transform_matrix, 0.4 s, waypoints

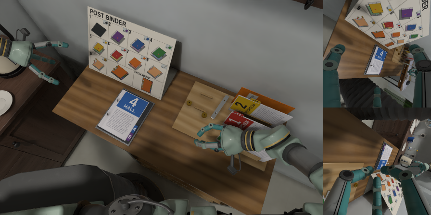R 253 -431 181, 29 72 -63, 53 43 73, 19, tips 0 -17 146, 15 9 147, -15 9 147. L 618 64 235, 2 -71 -71, 42 -64 65, 142, tips 0 82 147, 71 -41 147, -71 -41 147. Base. Camera 99 -289 866, 40 -3 -92, -14 -99 -3
right matrix: -0.800 0.527 0.288 0.253 0.543 0.429 0.722 -0.431 0.257 0.733 -0.630 0.181; gripper: 0.019; thumb: 0.000 -0.017 0.146; index: 0.015 0.009 0.147; middle: -0.015 0.009 0.147
left matrix: 0.908 0.418 0.023 0.618 0.311 -0.636 -0.706 0.064 -0.280 0.648 -0.708 0.235; gripper: 0.142; thumb: 0.000 0.082 0.147; index: 0.071 -0.041 0.147; middle: -0.071 -0.041 0.147
base: 0.000 0.000 0.000

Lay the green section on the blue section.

right matrix: -0.939 0.319 0.129 0.226 0.342 0.829 0.443 -0.539 0.034 0.461 -0.887 0.215; index: 0.016 0.009 0.147; middle: -0.016 0.009 0.147
left matrix: 0.908 0.419 0.023 0.618 0.311 -0.637 -0.706 0.064 -0.281 0.648 -0.708 0.234
